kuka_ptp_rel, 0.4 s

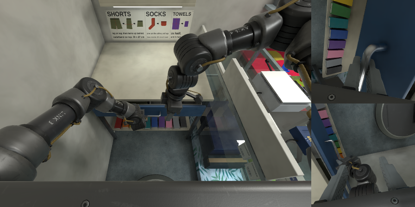R joints 103 13 -108 118 -63 2 104, 422 -53 342, 0 14 -99, -100 -1 0, 56. L joints 69 0 -140 72 -26 -47 -106, 576 94 45, 65 1 -76, 76 0 65, 12. Torso joints 803. Base. Head 0 54. Camera 121 0 827, 58 0 -81, 0 -100 0

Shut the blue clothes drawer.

R: PTP_REL {A1 -0.03, A2 0.02, A3 -0.02, A4 -0.07, A5 0.01, A6 0.02, A7 -0.09}
L: PTP_REL {A1 -0.43, A2 -0.86, A3 -1.02, A4 -3.91, A5 2.06, A6 1.48, A7 -1.28}
L: GRIP(0.3)
